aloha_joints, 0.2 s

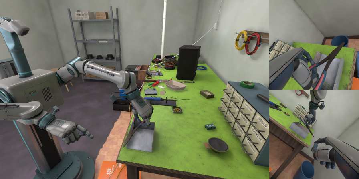R joints 151 50 32 135 29 49 -97, 527 -114 66, 36 9 -93, 91 20 37, 0, tips 33 78 94, 29 110 116, 6 29 74, -8 26 69, -19 29 64. L joints 122 -17 -12 40 38 -60 1, 741 70 92, -6 13 -99, -95 30 9, 0, tips 17 -38 105, 19 -57 104, 7 -32 70, -8 -29 64, -17 -31 57. Torso joints 588. Camera 939 -384 521, -41 80 -44, 90 44 -3
[2.133, -0.290, -0.214, 0.695, 0.658, -1.045, 0.011, 0.00, 0.017, -0.038, 0.105, 0.019, -0.057, 0.104, 0.007, -0.032, 0.070, -0.008, -0.029, 0.064, -0.017, -0.031, 0.057, 2.635, 0.874, 0.556, 2.351, 0.514, 0.847, -1.696, 0.00, 0.033, 0.078, 0.094, 0.029, 0.110, 0.116, 0.006, 0.029, 0.074, -0.008, 0.026, 0.069, -0.019, 0.029, 0.064, 0.588]

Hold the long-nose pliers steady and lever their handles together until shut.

[2.135, -0.290, -0.213, 0.699, 0.659, -1.041, 0.008, 0.00, 0.020, -0.062, 0.080, 0.023, -0.037, 0.090, 0.007, -0.033, 0.069, -0.008, -0.029, 0.063, -0.016, -0.031, 0.058, 2.636, 0.872, 0.556, 2.351, 0.517, 0.849, -1.697, 0.00, 0.033, 0.078, 0.094, 0.028, 0.111, 0.115, 0.006, 0.029, 0.074, -0.008, 0.027, 0.069, -0.018, 0.029, 0.064, 0.588]
